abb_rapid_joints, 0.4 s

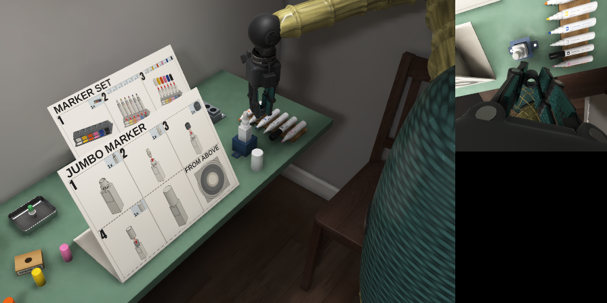R joints 147 84 26 127 -91 -81 -89, 520 -459 168, 0 0 -100, -77 -63 0, 23. Torso joints 690. Camera 249 576 933, 25 -71 -66, -94 -34 0
MoveAbsJ [146.7,84.2,25.7,127.4,-90.8,-80.8,-89.0], vmax, fine, tool0;
g_MoveTo 22.9;
Set_torso [689.6];

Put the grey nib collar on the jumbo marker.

MoveAbsJ [144.6,78.0,26.0,124.4,-87.3,-76.0,-124.6], vmax, fine, tool0;
g_MoveTo 0.0;
